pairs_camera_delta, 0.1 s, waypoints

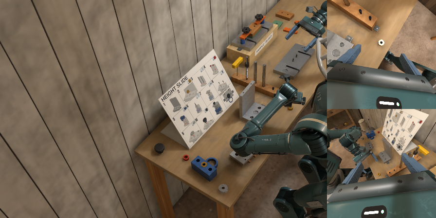R 615 -304 1831, -66 73 14, -49 -58 65, 110. L 600 -36 1888, 33 18 93, 93 12 -35, 110. Base. Camera 1531, -15 -68 -72

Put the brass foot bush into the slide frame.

R: position x=+0 y=-1 z=+0 | L: position x=+5 y=+4 z=+4 rotation rx=+0.0 ry=-1.0 rz=+1.5 | base forward=+0 left=+0 turn_left=+0.0
